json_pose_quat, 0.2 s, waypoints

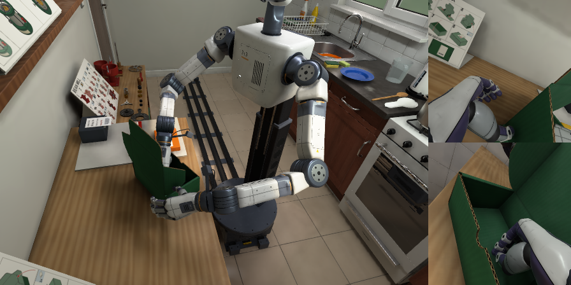R 555 -13 865, 7 8 -99, 69 72 10, 0, tips 12 43 120, 20 45 123, 4 48 123, -12 51 122, -28 53 109. L 645 144 980, -1 -88 -47, -100 1 -1, 64, tips 16 -7 125, 21 -86 125, 4 -86 125, -12 -87 122, -27 -90 109. Base. Camera 886 635 1654, -52 -57 -64, -77 64 5
{"right": {"position": [0.555, -0.013, 0.865], "rotation": [0.019, 0.373, 0.926, 0.048], "gripper": 0.000, "thumb": [0.012, 0.043, 0.120], "index": [0.020, 0.045, 0.123], "middle": [0.004, 0.048, 0.123], "ring": [-0.012, 0.051, 0.122], "little": [-0.028, 0.053, 0.109]}, "left": {"position": [0.645, 0.144, 0.980], "rotation": [0.365, 0.601, -0.612, 0.362], "gripper": 0.064, "thumb": [0.016, -0.007, 0.125], "index": [0.021, -0.086, 0.125], "middle": [0.004, -0.086, 0.125], "ring": [-0.012, -0.087, 0.122], "little": [-0.027, -0.090, 0.109]}, "base": [0.000, 0.000, 0.000]}

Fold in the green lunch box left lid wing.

{"right": {"position": [0.553, -0.016, 0.852], "rotation": [0.016, 0.374, 0.926, 0.041], "thumb": [0.019, 0.066, 0.108], "index": [0.019, 0.032, 0.116], "middle": [0.005, 0.040, 0.120], "little": [-0.027, 0.053, 0.109]}, "left": {"position": [0.637, 0.138, 0.983], "rotation": [0.362, 0.611, -0.603, 0.364], "gripper": 0.056, "thumb": [0.015, -0.011, 0.125], "index": [0.021, -0.081, 0.125], "middle": [0.004, -0.081, 0.125], "ring": [-0.012, -0.082, 0.122], "little": [-0.027, -0.083, 0.110]}}
